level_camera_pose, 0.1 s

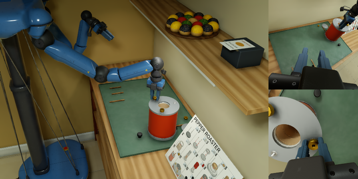R 133 921 1320, 1 100 0, -92 1 40, 25. L -152 722 1734, 75 55 -38, -37 -13 -92, 28. Base. Camera 1156, 1 55 84, 100 -1 0
R533730580501600500408501540025 L462681683575555462463487408028 B500500500

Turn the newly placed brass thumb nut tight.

R533730580500600500436500577014
